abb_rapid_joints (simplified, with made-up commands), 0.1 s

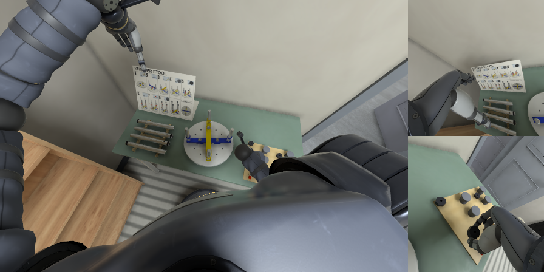R joints -25 16 -8 111 -22 -99 114, 243 -354 82, 0 1 -100, -22 -98 -1, 15, tips 15 25 124, 16 66 125, 7 44 63, -10 42 57, -22 41 51. L joints 87 17 -67 91 52 -98 63, 603 25 540, 0 0 -100, -100 0 0, 96, tips 15 12 123, 21 -106 124, 4 -106 125, -13 -107 122, -28 -104 102. Torso joints 845. Base. Head -20 62. Camera 110 -22 819, 44 -16 -88, -34 -94 0
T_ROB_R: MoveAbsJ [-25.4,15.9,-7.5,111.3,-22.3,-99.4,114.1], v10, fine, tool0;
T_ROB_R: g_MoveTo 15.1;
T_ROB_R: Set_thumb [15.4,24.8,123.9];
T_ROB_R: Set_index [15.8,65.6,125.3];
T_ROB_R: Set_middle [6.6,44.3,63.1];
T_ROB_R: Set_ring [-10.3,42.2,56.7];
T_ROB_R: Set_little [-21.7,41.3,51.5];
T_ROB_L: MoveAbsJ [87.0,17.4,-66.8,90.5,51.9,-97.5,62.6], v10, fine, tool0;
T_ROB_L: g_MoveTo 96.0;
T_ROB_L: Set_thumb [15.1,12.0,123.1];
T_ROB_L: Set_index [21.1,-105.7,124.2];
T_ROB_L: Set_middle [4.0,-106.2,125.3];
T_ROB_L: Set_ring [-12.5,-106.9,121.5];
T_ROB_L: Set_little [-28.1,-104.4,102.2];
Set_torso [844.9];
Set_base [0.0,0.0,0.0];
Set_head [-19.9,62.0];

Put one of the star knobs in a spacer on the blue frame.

T_ROB_R: MoveAbsJ [-23.3,17.3,-12.6,112.3,-23.9,-98.5,109.5], v300, fine, tool0;
T_ROB_R: g_MoveTo 0.2;
T_ROB_R: Set_thumb [17.1,44.4,118.4];
T_ROB_R: Set_index [18.4,46.3,119.1];
T_ROB_R: Set_middle [6.6,44.4,63.0];
T_ROB_R: Set_ring [-10.5,42.4,56.4];
T_ROB_R: Set_little [-21.0,40.4,52.1];
T_ROB_L: MoveAbsJ [87.0,17.5,-66.8,90.6,51.9,-97.5,62.6], v10, fine, tool0;
Set_head [-19.8,61.9];
